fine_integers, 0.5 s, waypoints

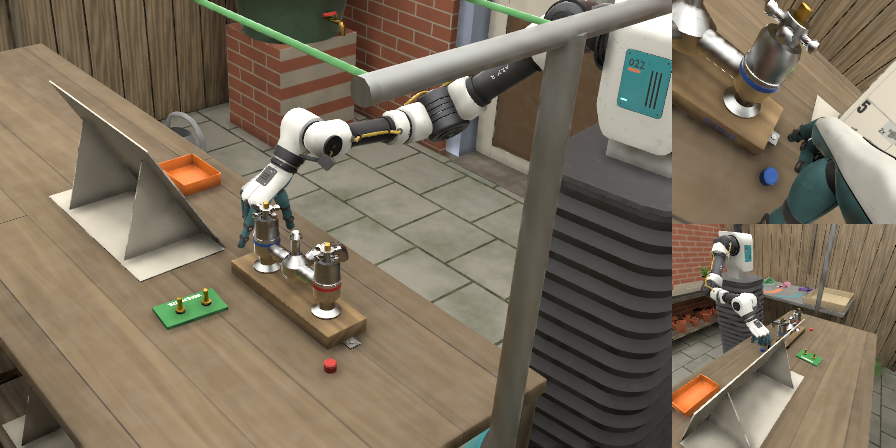R 499 -524 37, 0 0 -100, 99 -11 0, 73, tips 15 -13 123, 15 106 123, 6 44 75, -10 40 66, -21 39 59. Base. Camera 1471 617 949, -62 -60 -51, -71 71 2
49877,-52365,3703,-23349,-21011,15,7264,1549,-1252,12275,1522,10625,12347,579,4399,7504,-1023,4034,6569,-2131,3874,5928,0,0,0

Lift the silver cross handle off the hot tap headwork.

49873,-51898,10608,-23347,-21009,16,4604,1561,658,12393,1517,8748,12492,576,4399,7461,-1029,4023,6570,-2096,3879,5928,2,10,1
